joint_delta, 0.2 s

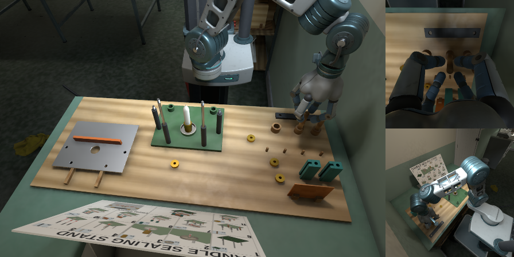R joints -1 -56 17 102 1 61 15, 431 323 956, 0 0 -100, 75 66 0, 34, tips 0 -26 157, 26 0 157, 0 26 158, -26 0 157. Torso joints 573. Base. Camera 927 31 1500, -61 -9 -78, -7 100 -6

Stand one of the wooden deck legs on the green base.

R500500500500500500500492t500504500i496500500m500495500r505500500 B500500500
